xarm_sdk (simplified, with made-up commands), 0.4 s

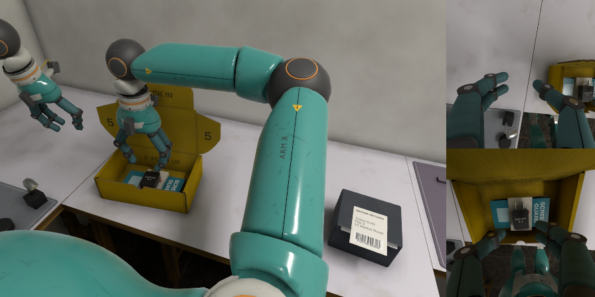R 446 47 107, 1 1 -100, 0 -100 -1, 48, tips 0 -33 145, 12 32 147, -12 32 147. L 498 270 137, 28 -8 -96, -2 -100 8, 40, tips 0 29 145, 12 -28 147, -12 -28 146. Base. Camera -5 -217 537, 77 15 -62, 20 -98 2
right.set_servo_cartesian([446.5, 46.5, 107.1, -179.6, -0.3, 0.1])
right.set_gripper_position(323)
right.move_thumb(0.0, -33.3, 145.5)
right.move_index(11.5, 31.8, 146.8)
right.move_middle(-11.5, 31.8, 146.6)
left.set_servo_cartesian([497.8, 270.3, 137.4, 175.1, -16.3, 0.2])
left.set_gripper_position(269)
left.move_thumb(0.0, 29.0, 145.3)
left.move_index(11.5, -28.1, 146.7)
left.move_middle(-11.5, -28.0, 146.4)
base.move(0.0, 0.0, 0.0)

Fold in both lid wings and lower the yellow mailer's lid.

right.set_servo_cartesian([446.4, 44.6, 115.0, -179.6, -0.2, 0.8])
right.set_gripper_position(332)
right.move_thumb(0.0, -32.2, 145.5)
right.move_index(11.5, 30.4, 146.8)
right.move_middle(-11.5, 30.9, 146.6)
left.set_servo_cartesian([497.1, 269.1, 138.5, 175.3, -16.1, -0.6])
left.set_gripper_position(262)
left.move_thumb(0.0, 26.9, 145.3)
left.move_index(11.5, -25.8, 146.8)
left.move_middle(-11.5, -26.1, 146.4)
base.move(-0.2, 0.1, 0.0)
